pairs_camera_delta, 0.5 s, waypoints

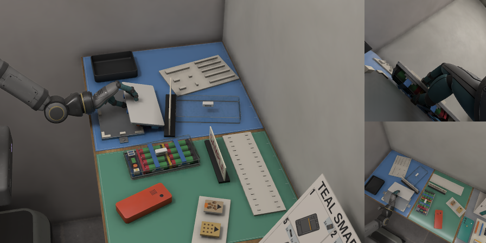R -140 -66 1592, 79 27 55, 55 -72 -42, 19, tips 13 14 105, 18 46 106, 4 46 106. Base. Camera 1043, 1 -75 -66

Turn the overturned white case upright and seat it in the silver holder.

position x=+0 y=+0 z=+0 grip=-18 thumb thumb_x=+2 thumb_y=+22 thumb_z=-4 index index_x=-1 index_y=-12 index_z=-6 middle middle_x=+1 middle_y=-5 middle_z=-4 | base forward=+0 left=+0 turn_left=+0.0
